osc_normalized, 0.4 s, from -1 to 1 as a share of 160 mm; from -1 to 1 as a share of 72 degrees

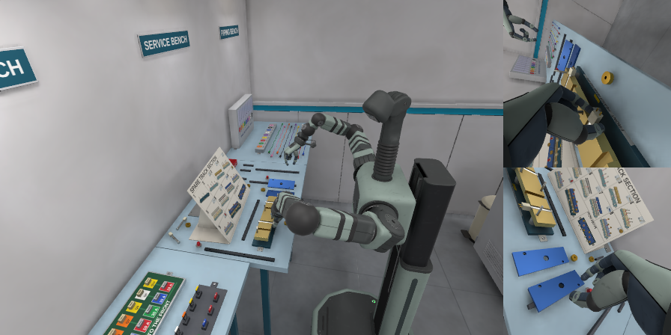R 429 -368 150, 0 0 -100, 90 44 0, 12, tips 13 22 105, 13 57 105, 5 37 62, -8 34 55. L 447 13 52, 31 1 -95, -4 100 0, 12, tips 13 -22 104, 13 -57 106, 5 -37 55, -9 -34 51. Base. Camera 268 927 842, 25 -84 -48, -97 -25 -6

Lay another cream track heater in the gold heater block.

[0.000, 0.000, 0.000, 0.000, 0.000, 0.000, 0.70, 0.000, 0.000, 0.000, 0.000, 0.000, 0.000, 0.000, 0.000, 0.000, 0.000, 0.000, 0.000, 0.002, -0.004, 0.172, 0.000, 0.000, 0.000, 0.71, 0.000, 0.000, 0.000, 0.000, 0.000, 0.000, 0.000, 0.010, 0.022, 0.000, 0.000, 0.020, 0.000, 0.000, 0.000]
